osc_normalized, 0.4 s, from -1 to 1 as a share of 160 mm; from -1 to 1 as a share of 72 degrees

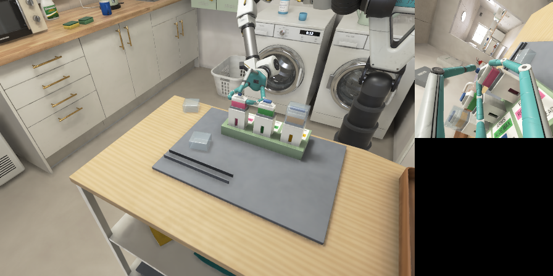R 502 -374 159, 100 8 2, 2 2 -100, 47, tips 0 -28 198, 31 2 198, -31 2 198. Base. Camera 1165 -42 601, -63 -44 -64, -56 83 -3

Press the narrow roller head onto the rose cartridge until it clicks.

[-0.001, 0.001, 0.027, 0.000, 0.000, 0.000, 0.22, 0.000, -0.070, 0.006, 0.036, 0.092, 0.007, -0.039, 0.093, 0.008, 0.000, 0.000, 0.000]
